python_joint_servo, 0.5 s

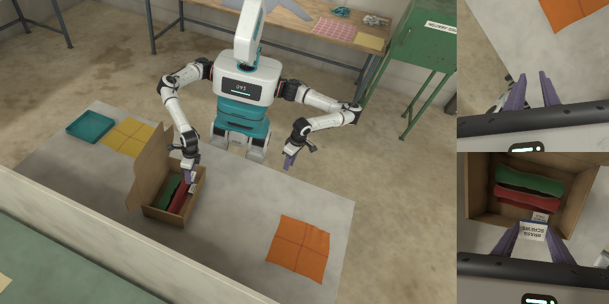R joints 105 13 -114 63 -68 81 129, 570 -104 173, -1 -2 -100, -100 -9 1, 59. L joints 109 70 -96 116 -79 98 112, 388 323 227, 0 0 -100, 91 -42 0, 30. Torso joints 400. Base. Camera 1344 238 1327, -64 -14 -75, -30 95 7
right.servo_j([1.837, 0.233, -1.983, 1.099, -1.181, 1.408, 2.254])
right.gripper.move(0.059)
left.servo_j([1.897, 1.218, -1.676, 2.029, -1.385, 1.703, 1.950])
left.gripper.move(0.030)
torso.move(0.400)
base.move(0.000, 0.000, 0.000)

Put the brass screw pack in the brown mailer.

right.servo_j([1.655, 0.092, -1.996, 0.739, -1.202, 1.356, 2.140])
right.gripper.move(0.055)
left.servo_j([1.897, 1.218, -1.676, 2.028, -1.384, 1.702, 1.948])
